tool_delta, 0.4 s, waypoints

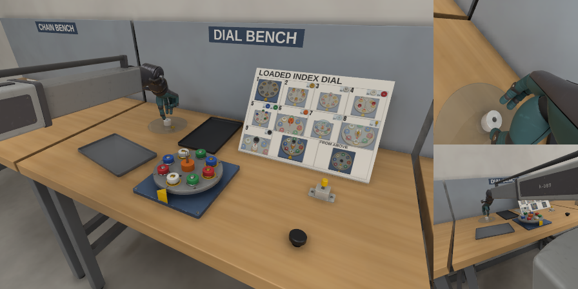R -229 440 1047, 0 100 0, 22 0 97, 41, tips 15 20 122, 24 75 123, 6 75 123, -9 31 78, -18 32 70. Base. Camera 494, -1 50 87, 100 3 0

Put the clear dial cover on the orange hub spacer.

R500500530500500500501t500499500i500500500m500500500r500500500l501499500 B500500500
